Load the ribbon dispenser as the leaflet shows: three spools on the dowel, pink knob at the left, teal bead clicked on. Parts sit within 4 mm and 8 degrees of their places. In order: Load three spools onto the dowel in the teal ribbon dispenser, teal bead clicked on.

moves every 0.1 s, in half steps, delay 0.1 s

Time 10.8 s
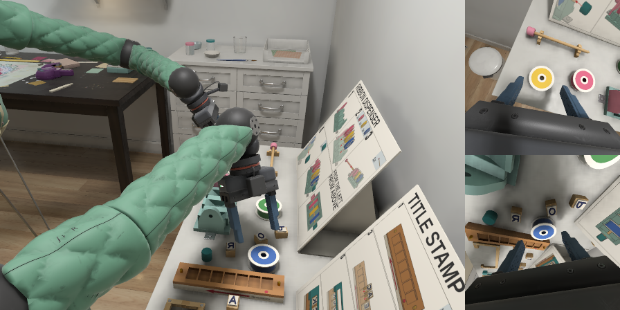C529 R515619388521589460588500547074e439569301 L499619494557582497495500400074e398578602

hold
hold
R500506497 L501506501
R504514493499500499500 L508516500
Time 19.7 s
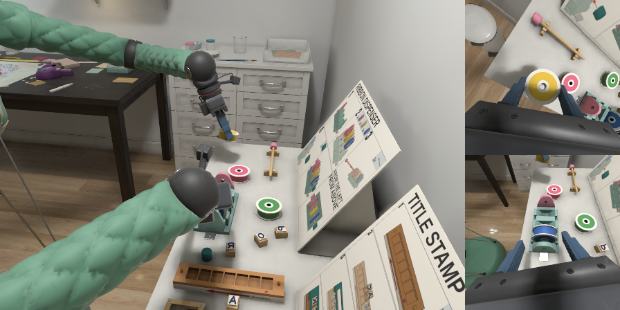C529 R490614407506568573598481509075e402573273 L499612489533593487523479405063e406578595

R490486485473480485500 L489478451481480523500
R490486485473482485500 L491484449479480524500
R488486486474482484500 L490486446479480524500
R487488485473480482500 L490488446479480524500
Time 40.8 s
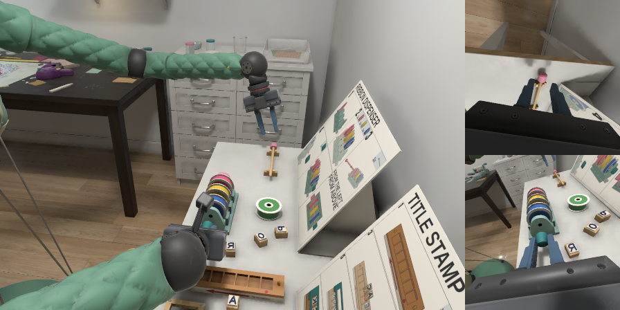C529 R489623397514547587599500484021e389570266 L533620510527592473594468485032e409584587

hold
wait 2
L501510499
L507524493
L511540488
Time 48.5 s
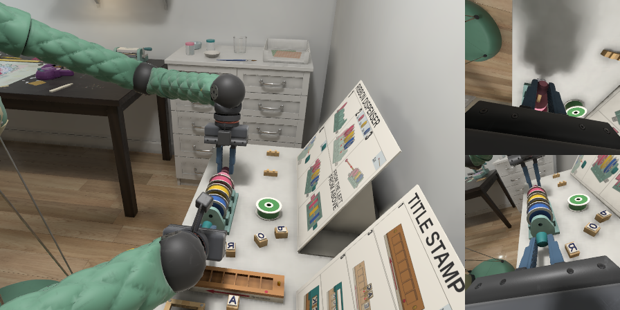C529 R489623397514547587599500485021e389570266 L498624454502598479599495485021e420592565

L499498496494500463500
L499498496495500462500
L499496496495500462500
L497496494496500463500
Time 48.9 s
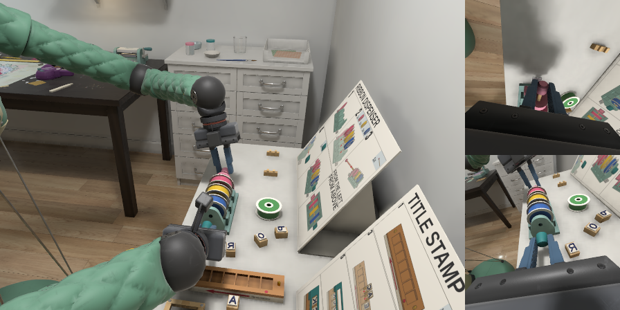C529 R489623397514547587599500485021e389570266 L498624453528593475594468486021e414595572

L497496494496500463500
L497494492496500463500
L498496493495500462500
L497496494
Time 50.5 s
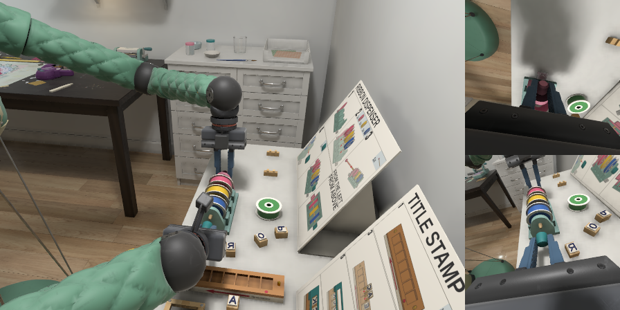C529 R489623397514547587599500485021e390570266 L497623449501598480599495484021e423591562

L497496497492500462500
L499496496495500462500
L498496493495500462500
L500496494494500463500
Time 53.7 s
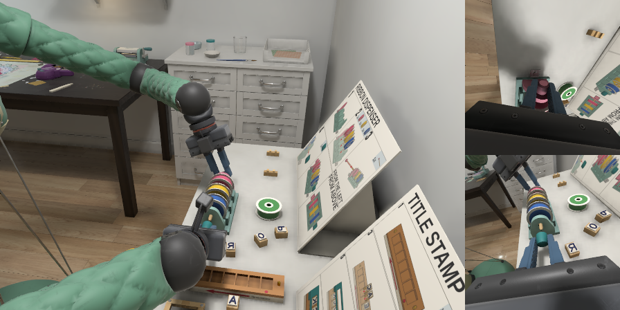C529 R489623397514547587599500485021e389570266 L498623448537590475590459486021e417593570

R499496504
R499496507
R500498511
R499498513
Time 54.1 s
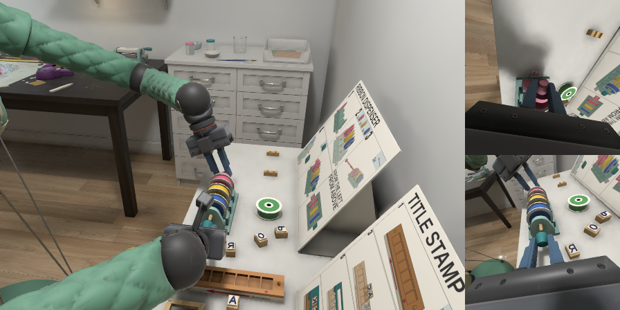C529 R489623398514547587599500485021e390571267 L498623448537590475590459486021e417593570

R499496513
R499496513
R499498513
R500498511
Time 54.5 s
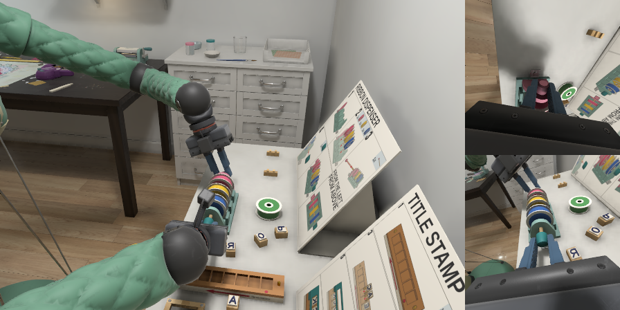C529 R490623400514547587599500485021e391572268 L498623448537590475590459486021e417593570

R500496511
R497496500 L499496501500500500500
hold
hold
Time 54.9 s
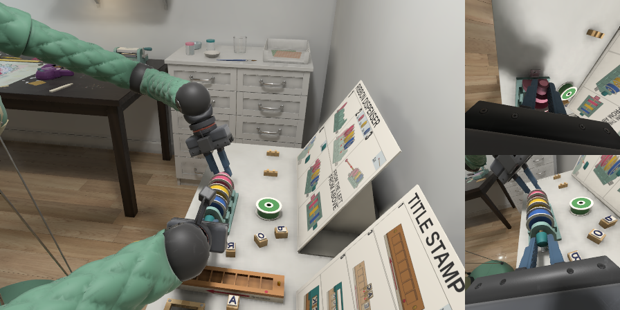C529 R490623401514547587599500484021e391573268 L498623448537590475590459486021e417593570

hold
hold
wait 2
R499496504 L497496500
R499496510 L497496497
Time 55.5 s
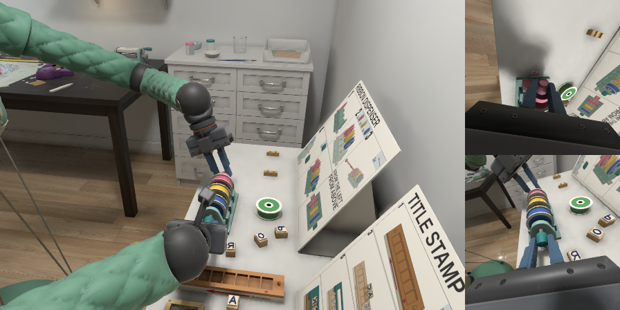C529 R490623401514547587599500485021e392573268 L498623448537590475590459486021e417593570

R500496511
R500496508 L497498497
R499498507
hold
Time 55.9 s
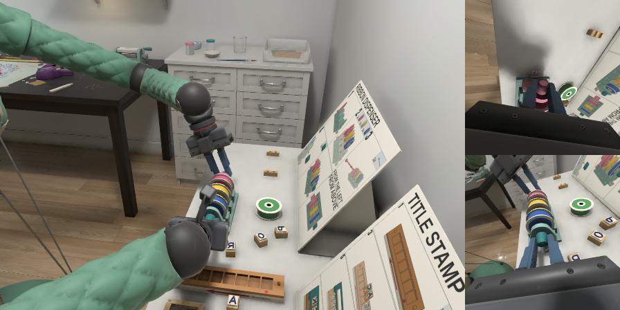C529 R490623403514547587599500485021e393574269 L498623448537590475590459486021e417593570

R497498506
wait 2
R497498509 L497498492
R499498513 L496498487
R499498516 L494496486
R499498518 L495496485
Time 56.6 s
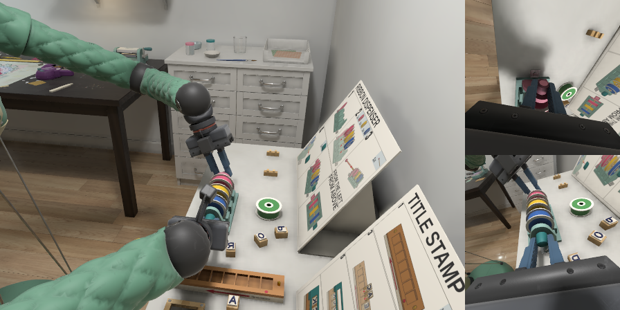C529 R490623403514548587599500485021e393574269 L498623448537590477590459486021e417593570

hold
hold
R499496510 L493498487
R497496506 L494498492
R497498500 L494498494
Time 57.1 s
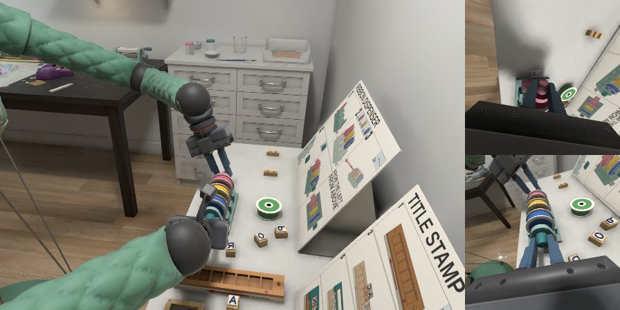C529 R490623403514548587599500485021e393574269 L498623448537590477590459486021e417593570

R496498496 L496498499
hold
R497498494
hold
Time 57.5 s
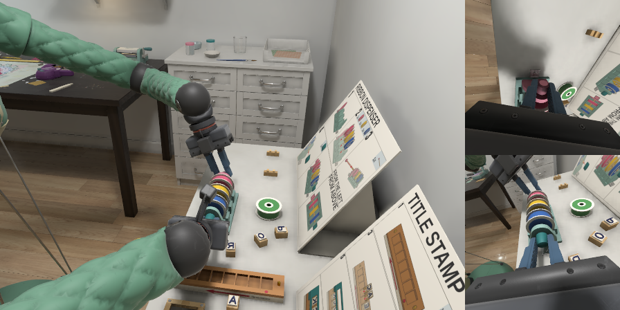C529 R490623403514547587599500485021e393574269 L498623448537590476590459486021e417593570

hold
R497496500
hold
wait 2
R499496501
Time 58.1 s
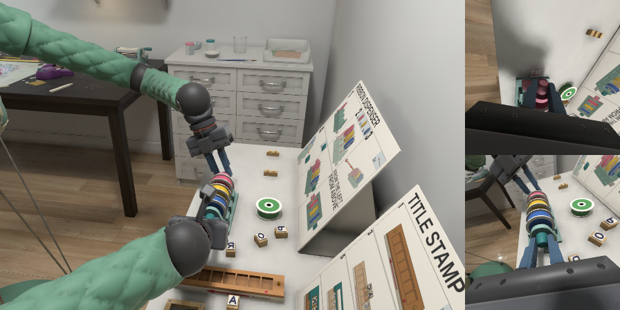C529 R490623403514547587599500485021e393574269 L498623448537590476590459486021e417593570

hold
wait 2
R496496501500500500519 L496496499500500500519
hold
hold
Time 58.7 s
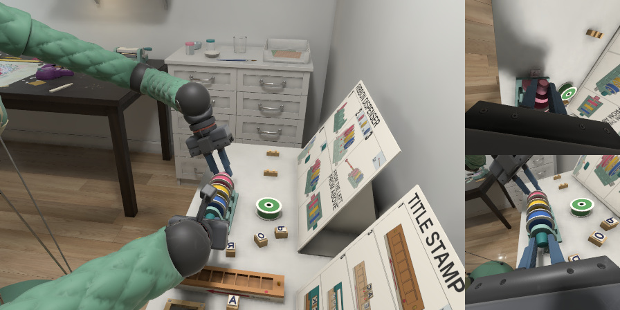C529 R490623403513547587599500485040e393574269 L497623447537590476590459486040e417593570

hold
R499496499 L497496503
R497488486 L494488506
R494478472 L489474512
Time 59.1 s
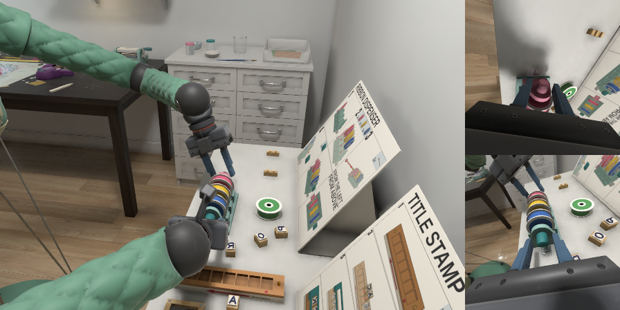C529 R490622402513547587599500485040e392573268 L497622447537590476590459486040e417593570

R491462458494500500500 L485452522499500501500
R489448451484500502500 L485438533497502503500
R492438448475500503500 L495430545497502506500
R491438452468500505500 L508430555499500510500
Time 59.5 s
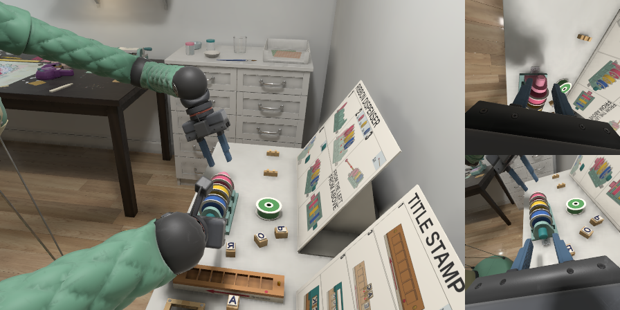C529 R488612392513556582599500484040e389559263 L495611454535590475591461486040e416587576

R492440456466500503500 L515436556499502510500
R494446461470500505500 L517446549497502509500
R494458472480500503500 L512462537499500507500
R495472485487498502500 L507476521
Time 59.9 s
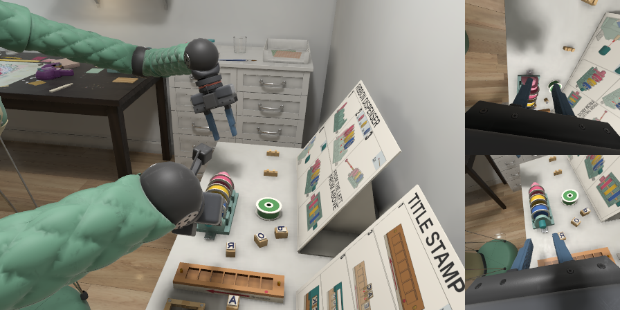C529 R487602383511572568599500484040e388549260 L499599465529592473593467486040e416580582

R496486493 L502488510
hold
hold
hold
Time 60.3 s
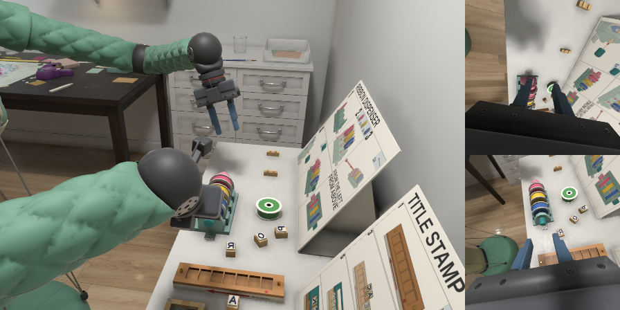C529 R487600382510574566599500485040e388548260 L500598466528592473593467486040e416579582

hold
hold
hold
hold
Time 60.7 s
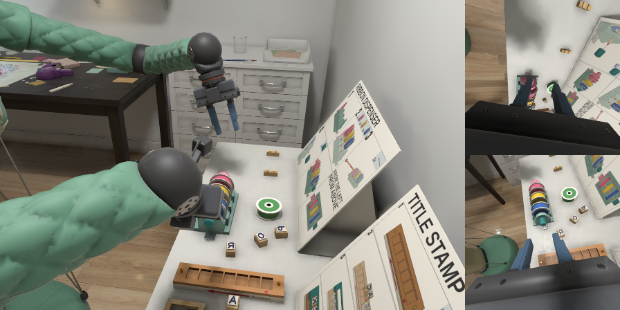C529 R487600382510574566599500485040e388548261 L499598466528592474593467486040e416579582

hold
hold
hold
hold
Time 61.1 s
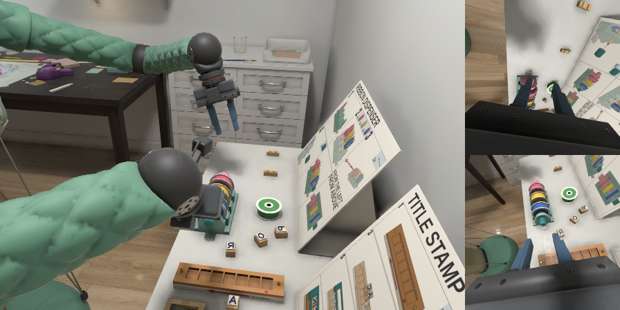C529 R487600382510574566599500485040e388548261 L499598466528592474593467486040e416579582

done
